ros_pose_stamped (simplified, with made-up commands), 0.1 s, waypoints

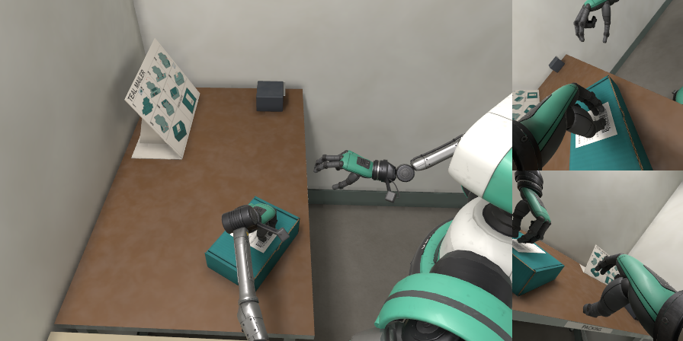R 447 -248 142, 67 26 -70, 66 23 72, 73, tips 15 3 124, 24 90 125, 7 91 125, -10 40 66, -22 39 59. L 489 9 104, 1 -5 -100, -19 98 -5, 11, tips 15 -33 124, 23 -58 125, 6 -59 125, -10 -40 66, -22 -40 60. Base. Camera 95 554 1028, 43 -56 -71, -80 -60 -2
right_pose: {position: {x: 0.4472, y: -0.2483, z: 0.1418}, orientation: {x: 0.529, y: 0.755, z: 0.322, w: 0.218}}
right_gripper: {position: 0.0728}
right_thumb: {thumb_x: 0.0149, thumb_y: 0.0025, thumb_z: 0.1244}
right_index: {index_x: 0.0236, index_y: 0.0903, index_z: 0.1252}
right_middle: {middle_x: 0.0065, middle_y: 0.0905, middle_z: 0.1253}
right_ring: {ring_x: -0.0099, ring_y: 0.0400, ring_z: 0.0660}
right_little: {little_x: -0.0215, little_y: 0.0391, little_z: 0.0591}
left_pose: {position: {x: 0.4893, y: 0.0091, z: 0.1043}, orientation: {x: -0.098, y: 0.995, z: -0.023, w: 0.003}}
left_gripper: {position: 0.0106}
left_thumb: {thumb_x: 0.0150, thumb_y: -0.0329, thumb_z: 0.1238}
left_index: {index_x: 0.0234, index_y: -0.0584, index_z: 0.1250}
left_middle: {middle_x: 0.0065, middle_y: -0.0586, middle_z: 0.1249}
left_ring: {ring_x: -0.0098, ring_y: -0.0404, ring_z: 0.0661}
left_little: {little_x: -0.0215, little_y: -0.0395, little_z: 0.0596}
base: {forward: 0.0000, left: 0.0000, turn_left: 0.000}

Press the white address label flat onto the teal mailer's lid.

right_pose: {position: {x: 0.4480, y: -0.2477, z: 0.1412}, orientation: {x: 0.531, y: 0.752, z: 0.322, w: 0.221}}
right_gripper: {position: 0.0729}
right_thumb: {thumb_x: 0.0150, thumb_y: 0.0026, thumb_z: 0.1244}
right_index: {index_x: 0.0235, index_y: 0.0904, index_z: 0.1252}
right_middle: {middle_x: 0.0065, middle_y: 0.0907, middle_z: 0.1253}
right_ring: {ring_x: -0.0099, ring_y: 0.0407, ring_z: 0.0658}
right_little: {little_x: -0.0208, little_y: 0.0392, little_z: 0.0574}
left_pose: {position: {x: 0.4929, y: 0.0088, z: 0.0987}, orientation: {x: -0.098, y: 0.995, z: -0.023, w: 0.002}}
left_gripper: {position: 0.0003}
left_thumb: {thumb_x: 0.0163, thumb_y: -0.0453, thumb_z: 0.1197}
left_index: {index_x: 0.0227, index_y: -0.0520, index_z: 0.1227}
left_middle: {middle_x: 0.0059, middle_y: -0.0520, middle_z: 0.1223}
left_ring: {ring_x: -0.0099, ring_y: -0.0405, ring_z: 0.0651}
left_little: {little_x: -0.0210, little_y: -0.0393, little_z: 0.0589}
base: {forward: -0.0001, left: 0.0000, turn_left: 0.000}
